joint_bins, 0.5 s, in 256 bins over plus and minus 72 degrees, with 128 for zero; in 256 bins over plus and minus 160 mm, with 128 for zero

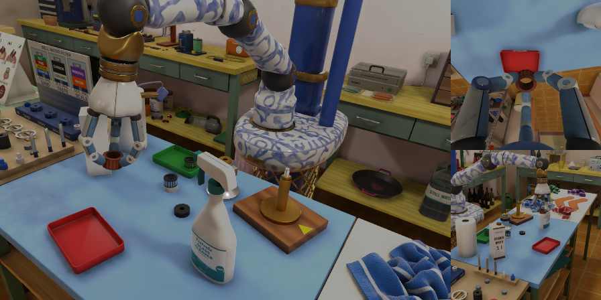R joints 0 51 0 42 -6 81 -47, 697 -23 202, 12 -10 -99, 67 74 1, 29, tips 0 -22 145, 20 12 146, -19 12 145. Torso joints 440. Base. Camera 1020 428 502, -75 -48 -47, -56 82 6

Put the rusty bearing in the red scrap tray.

137 154 134 115 126 110 94 25 128 128 128 128 128 128 128 128 128 128 128 128 128
